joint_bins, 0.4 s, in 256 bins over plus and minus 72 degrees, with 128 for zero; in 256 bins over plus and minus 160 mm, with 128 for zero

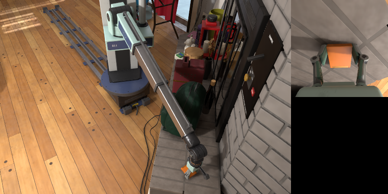R joints -16 70 284 295 0 -70 -6, 985 269 14, 0 0 -100, 38 -93 0, 59. Torso joints 333. Base. Camera 1537 -116 1214, -71 14 -69, 19 98 0

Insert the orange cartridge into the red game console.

128 133 118 118 128 124 128 130 128 128 128 128
